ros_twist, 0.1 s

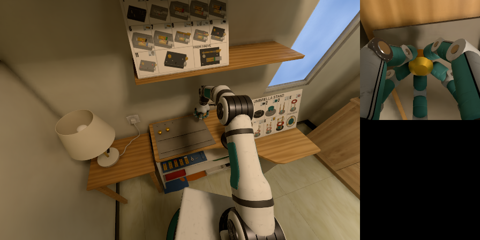R 733 184 66, 7 1 -100, -83 56 -5, 23, tips 0 -19 146, 19 -6 146, 12 17 146, -11 16 145, -18 -6 146. Camera 21 204 817, 64 13 -76, 20 -98 0

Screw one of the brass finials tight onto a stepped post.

twist: {linear: {x: -0.046, y: -0.116, z: 0.185}, angular: {x: 0.12, y: -0.70, z: 0.04}}
gripper: {position: 0.008}
thumb: {thumb_x: 0.000, thumb_y: 0.030, thumb_z: -0.025}
index: {index_x: -0.035, index_y: 0.010, index_z: -0.045}
middle: {middle_x: -0.025, middle_y: -0.030, middle_z: -0.050}
ring: {ring_x: 0.020, ring_y: -0.030, ring_z: -0.045}
little: {little_x: 0.035, little_y: 0.011, little_z: -0.045}
